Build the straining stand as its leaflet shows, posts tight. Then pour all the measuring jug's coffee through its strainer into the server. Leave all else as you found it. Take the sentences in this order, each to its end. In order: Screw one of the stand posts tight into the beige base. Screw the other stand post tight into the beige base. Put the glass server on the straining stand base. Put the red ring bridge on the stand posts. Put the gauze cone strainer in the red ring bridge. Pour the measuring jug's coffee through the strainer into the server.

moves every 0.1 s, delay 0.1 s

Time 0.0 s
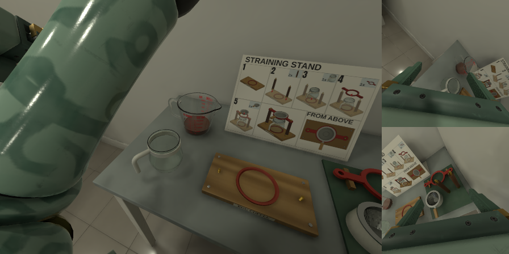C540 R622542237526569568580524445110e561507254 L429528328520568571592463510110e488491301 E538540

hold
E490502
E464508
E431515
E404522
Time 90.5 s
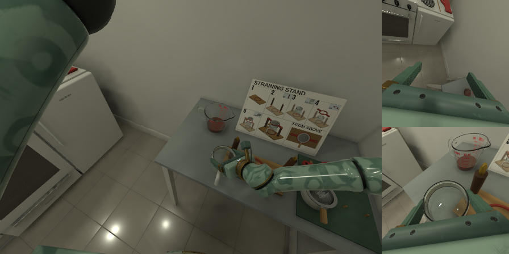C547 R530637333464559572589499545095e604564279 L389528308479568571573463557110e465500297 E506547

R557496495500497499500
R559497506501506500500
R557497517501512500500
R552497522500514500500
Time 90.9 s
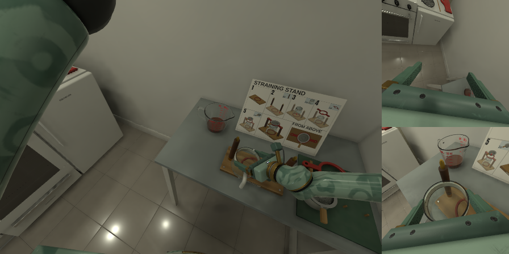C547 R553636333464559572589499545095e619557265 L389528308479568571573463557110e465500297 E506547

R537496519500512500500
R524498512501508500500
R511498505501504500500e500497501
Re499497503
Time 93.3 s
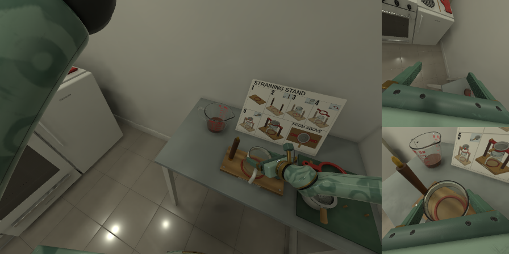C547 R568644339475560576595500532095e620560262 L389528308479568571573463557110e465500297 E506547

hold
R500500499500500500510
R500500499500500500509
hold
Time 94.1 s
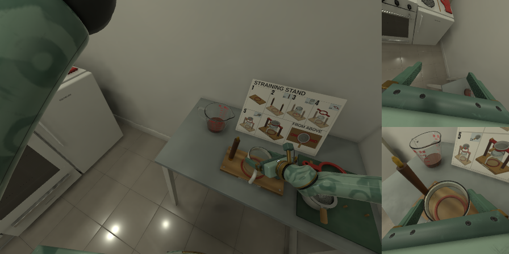C547 R568644339475560576595500532104e620560262 L389528308479568570573463557110e465500297 E506547

R504461500499502500460
R510459500499505500490
R528465502497512500490
R546476502495519501490e511481483
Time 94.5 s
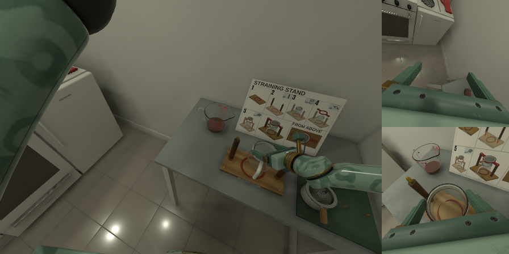C547 R571629339479562576596500526095e624550260 L389528308479568571573463557110e465500297 E506547

R557486500494523502500e510488481
R559493497494524501500
R560499494495525500500
R562506488495527500500
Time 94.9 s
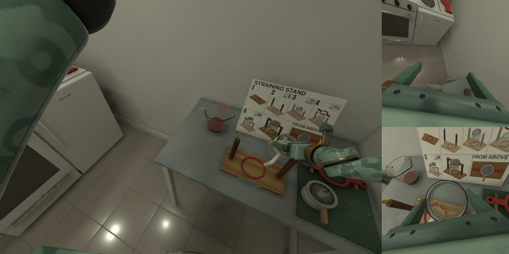C547 R591624340500567574600503498096e628544253 L389528308479568570573463557110e465500297 E506547

R561510483496527500500
R558510484498526499500
R556515482497525499500
R555517481498525499500
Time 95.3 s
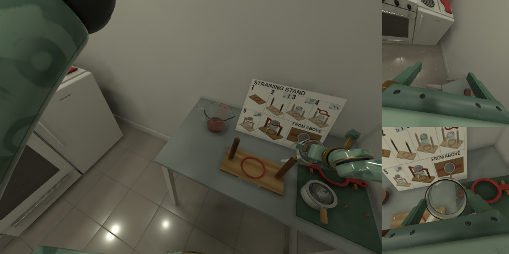C547 R619628334530571563590500457095e629544249 L388528308479568571573463557110e465500297 E506547

R552519480500524498500e499505501
R550522479502522497500e498507503
R548524478503520497500
R546526476503520496500
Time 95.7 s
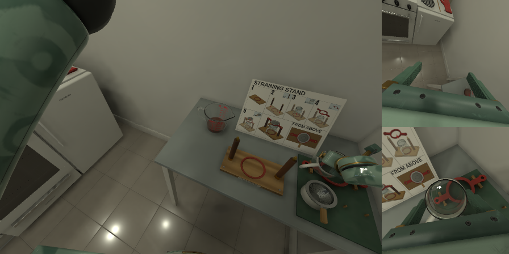C547 R640637326551570550572499430095e629547249 L388528308479568571573463557110e465500297 E506547

R544526475502519496500
R540530476501518496500
R532528481498514497500
R520524489498508499500
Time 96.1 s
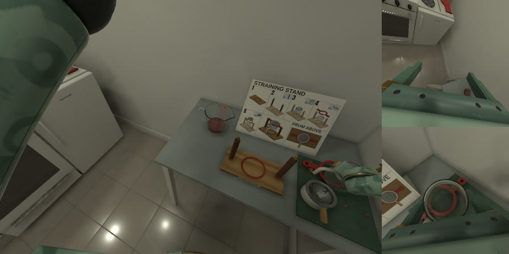C547 R657644318566563540552501414095e629552251 L389528308479568571573462557110e466500298 E506547

R513520493497504501500
hold
hold
hold
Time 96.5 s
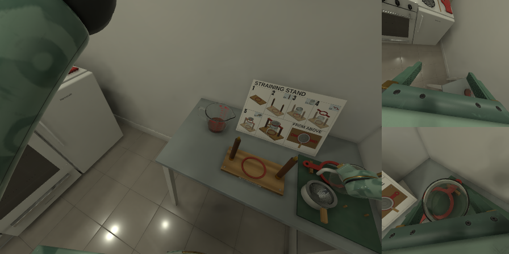C547 R660644317568561540548502413095e629554251 L389529308479568571573462557110e467500298 E506547

hold
R505513498496501501500
R503505499498501501500
R501493500499500500500
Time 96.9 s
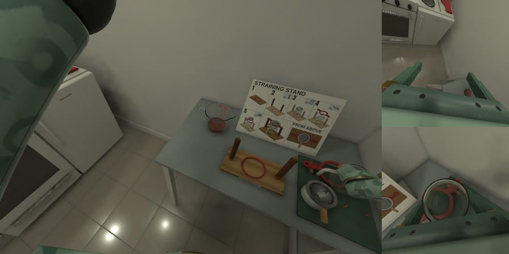C547 R659644316569561539548502412095e629554250 L389528308479568571573463557110e466500298 E506547

R500481500
R498469501501499500500
R497468500
R499476500
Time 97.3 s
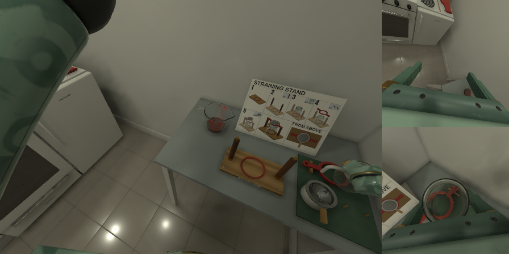C547 R658638315568562539548502413095e629550245 L388528308479568570573463557110e465500297 E506547

R500486501
R500493501
hold
hold
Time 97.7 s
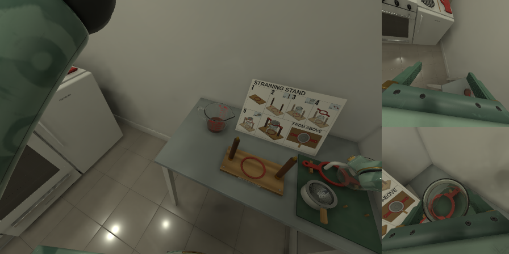C547 R658631316568562539549502413095e631547242 L388528308479568571573463557110e465500297 E506547

hold
hold
R489498509500496499500e499497506
R477495519500492499500
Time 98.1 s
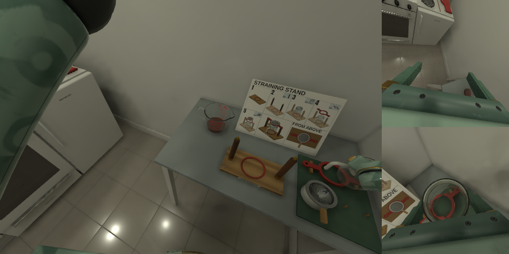C547 R658631316568562540549502413095e631547242 L388528308479568571573463557110e465500297 E506547

R466493528500488500500
R459492533500484500500
R456492535500483500500
R454492534499483500500
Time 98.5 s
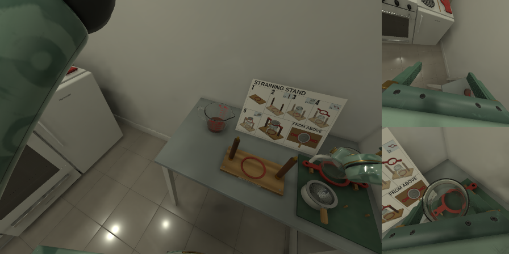C547 R643628328559562552565501424095e630547247 L388528308479568570573463557110e465500297 E506547

R453491532499482500500
R451491529499480500500e494495516
R448491525498478500500
R446491521497477500500
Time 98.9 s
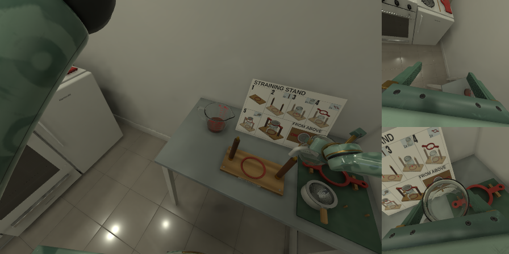C547 R623626341544563564583500444095e627547254 L389528308479568571573463557110e465500297 E506547

R444493517497476500500
R444494513497475499500
R443500507496474500500
R443506501495474500500e493495514
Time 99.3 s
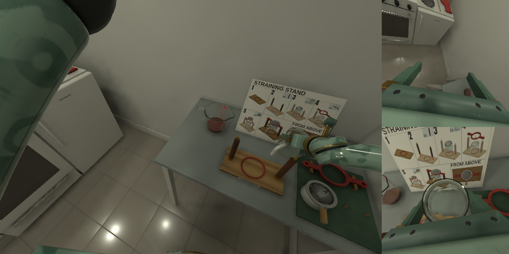C547 R600623347520567572597497476095e625545259 L389528308479568570573463557110e465500297 E506547

R446515493495476500500
R450522487495478500500e493509510
R455527482494480501500e494514507
R460526482494481501500
